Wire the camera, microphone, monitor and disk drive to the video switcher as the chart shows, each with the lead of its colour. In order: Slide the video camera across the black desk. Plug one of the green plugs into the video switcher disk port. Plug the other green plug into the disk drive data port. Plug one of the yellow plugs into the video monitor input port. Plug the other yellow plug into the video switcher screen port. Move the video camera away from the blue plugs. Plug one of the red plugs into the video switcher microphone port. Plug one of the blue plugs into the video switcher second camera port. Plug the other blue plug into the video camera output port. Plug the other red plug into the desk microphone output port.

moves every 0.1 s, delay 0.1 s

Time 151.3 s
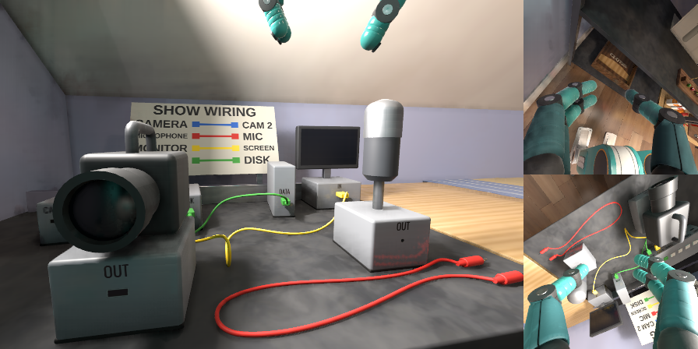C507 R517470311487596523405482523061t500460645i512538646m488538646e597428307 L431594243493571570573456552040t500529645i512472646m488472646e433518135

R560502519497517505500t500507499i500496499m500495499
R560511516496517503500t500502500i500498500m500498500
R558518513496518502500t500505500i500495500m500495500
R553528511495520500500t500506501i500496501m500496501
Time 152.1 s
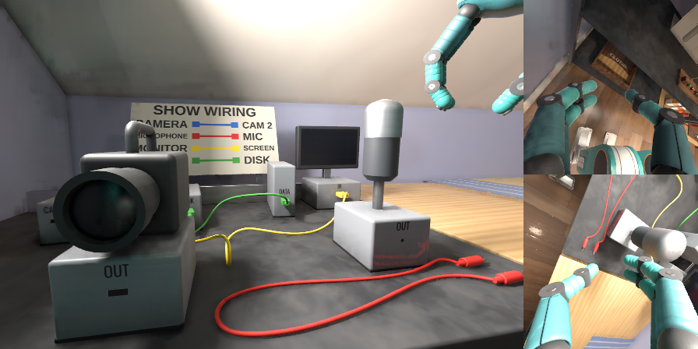C507 R563487323492599515433484573034t500474645i512525647m488525647e628448275 L431594243493571570573456552040t500529645i512472646m488472646e433518135

R513560508494522493500t500502500i500497500m500498500
R508555506496519494500t500509497i500493498m500493498
R505547504498516495500t500498501i500500501m500500501
R503533503499512496500m500501501
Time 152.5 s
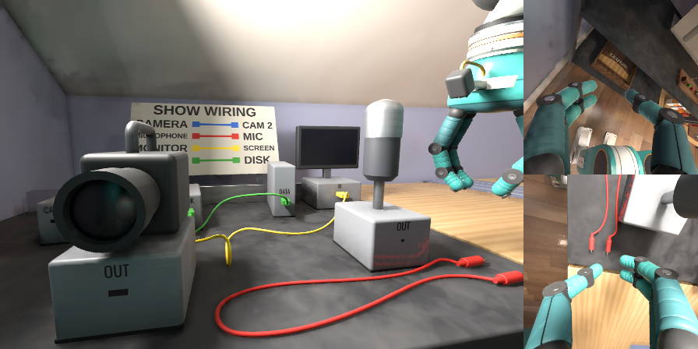C507 R569511326505600505458497591022t500480644i512520646m488520646e626447279 L431595243493571570573456552040t500529645i512472646m488472646e433518135

R501521502499507498500
R500509501500503499500t500498501
hold
R500500500
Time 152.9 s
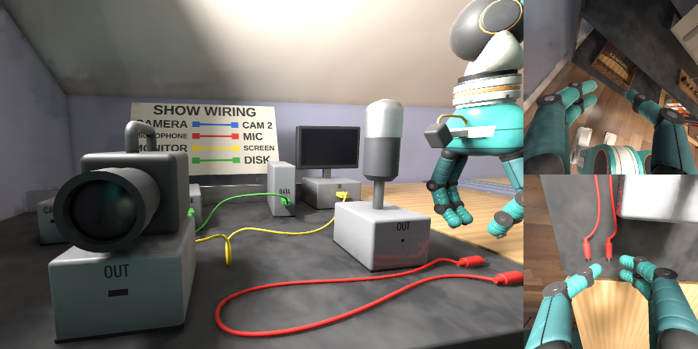C507 R570522327510599503470500595025t500478645i512520646m488520647e624447284 L431595243493571570573456552040t500529645i512472646m488472646e433518135

hold
R500501500500500501500m500499500
R498509498499502504500t500504499i500497499m500497499
R496517496498503507500t500502500i500499500m500498500
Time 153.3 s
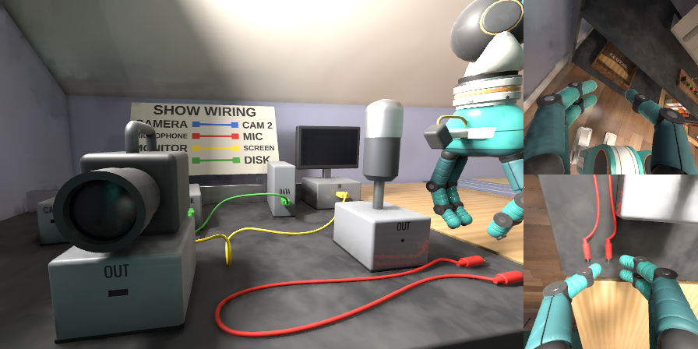C507 R570522327509600503470500595025t500478645i512520646m488520647e624447283 L431595243493571570573456552040t500529645i512472646m488472646e433518135

R496520496498503507500t500505499i500496499m500496499
R498519497499502505500t500499500i500501500m500501500
R499515499i500500501m500501500
R499510500500500501500t500498501i500501501
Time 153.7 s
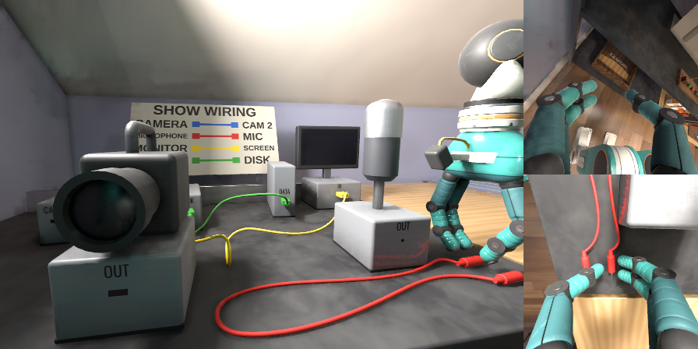C507 R569530325500600500474500597020t500481645i512518646m488518646e625447283 L431595243493571570573456552040t500529645i512472646m488472646e433518135

R499505500
hold
R500500500
hold
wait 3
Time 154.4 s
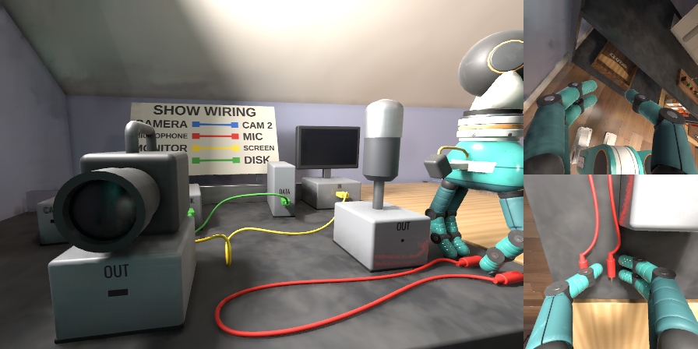C507 R568532325500600500474500597022t500480646i512519647m488519646e625448283 L431595243493571570573456552040t500529645i512472646m488472646e433518135

R500501500
hold
R500502500
Rt500505500i500494500m500496501
hold
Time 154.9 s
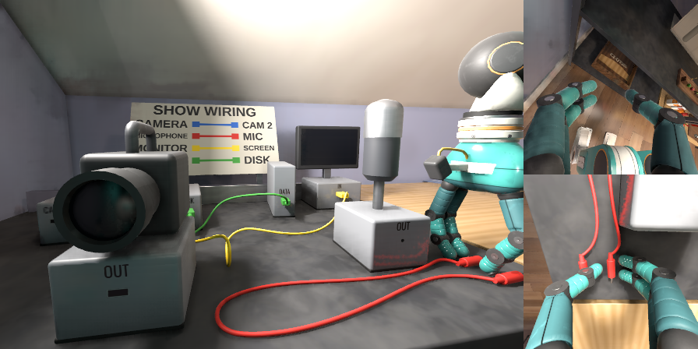C507 R568533325500600500474500597022t500480646i512519647m488519646e625448284 L431595243493571570573456552040t500529645i512472646m488472646e433518135

Rt500505500i500494500m500495500
Rt500505500i500494500m500494500
Rt500505500i500494500m500494500
Rt500505500i500494500m500494500
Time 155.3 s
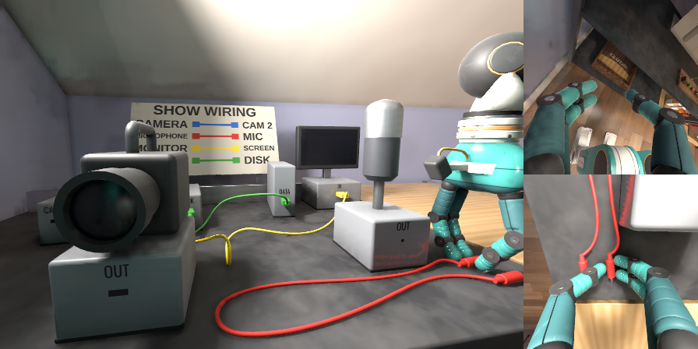C507 R568533325500600500474500597010t500486646i512512647m488513647e625448284 L431595243493571570573456552040t500529645i512472646m488472646e433518135

Rt500501499i500498499m500498499
Rt500504498i500496498m500497498
Rt500508496i500494497m500495497
Rt500510496i500493497m500493497
R500501500
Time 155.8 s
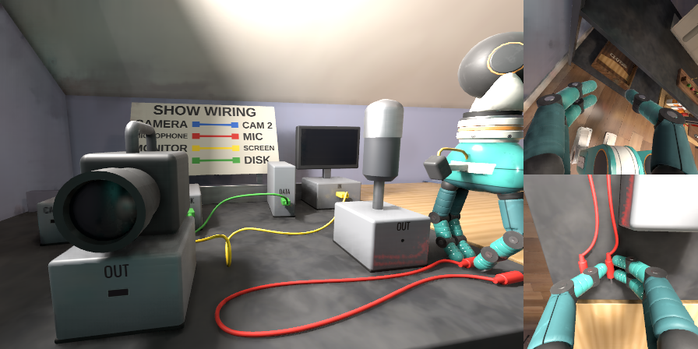C507 R568533325500600500474500597007t500487645i512510647m488511646e624448284 L431595243493571570573456552040t500529645i512472646m488472646e433518135

hold
R500502500
Ri500493497
R500501500
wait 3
R500497500
R500493500
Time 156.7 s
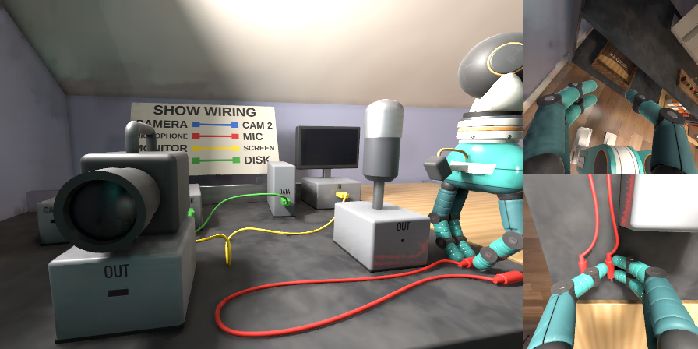C507 R568533325500600500474500597006t500487645i512510647m488511646e624448284 L431595243493571570573456552040t500529645i512472646m488472646e433518135

R500489500
R500486500
R500483500
R500482500
